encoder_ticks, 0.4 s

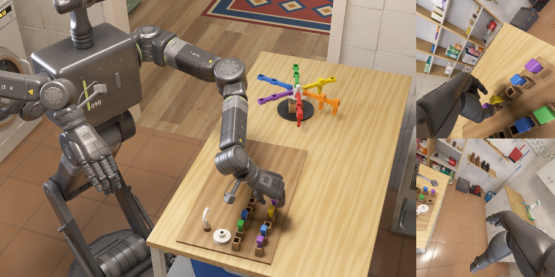R joints -13 135 31 114 107 -55 49, 433 -258 377, 0 0 -100, 100 0 0, 96, tips 15 -12 123, 21 106 124, 4 106 125, -13 107 122, -28 104 102. L joints 88 14 -105 63 55 -87 77, 609 174 96, -17 30 -94, -87 -49 0, 18, tips 15 -24 124, 15 -70 126, 6 -43 74, -10 -40 66, -21 -39 60. Torso joints 373. Base. Camera 1416 -774 1352, -58 51 -63, 68 73 -3
1896,3580,2398,3346,3261,1423,2608,96,15,-12,123,21,106,124,4,106,125,-13,107,122,-28,104,102,3053,2206,853,2762,2677,1058,2925,18,15,-24,124,15,-70,126,6,-43,74,-10,-40,66,-21,-39,60,373,0,0,2048

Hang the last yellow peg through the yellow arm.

1896,3580,2398,3346,3260,1423,2608,96,15,-12,123,21,106,124,4,106,125,-13,107,122,-28,104,102,3032,2202,850,2749,2662,1079,2931,5,15,-31,124,16,-58,126,6,-44,74,-10,-40,66,-21,-39,60,373,0,0,2048
